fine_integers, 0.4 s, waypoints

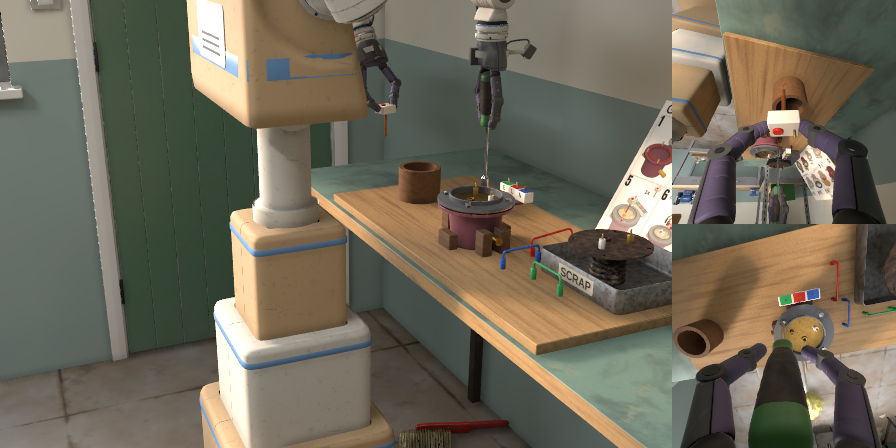R 387 -77 250, 0 0 -100, -23 -97 0, 40, tips 0 -29 146, 0 28 146. L 331 271 218, 13 -47 -88, 97 26 0, 31, tips 0 24 146, 0 -23 146. Base. Camera -442 -1405 591, 34 88 -34, 93 -37 -1
38716,-7729,24961,31163,-3629,-29,3977,0,-2853,14586,0,2784,14646,33132,27072,21794,16498,21507,-4226,3056,0,2397,14564,0,-2318,14636,0,0,0

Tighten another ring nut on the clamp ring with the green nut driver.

38774,-7783,24964,29559,10681,-1,3000,0,-2354,14586,0,2284,14646,33143,27062,21788,16507,21517,-4211,1573,0,1220,14180,0,-714,14083,2,6,2
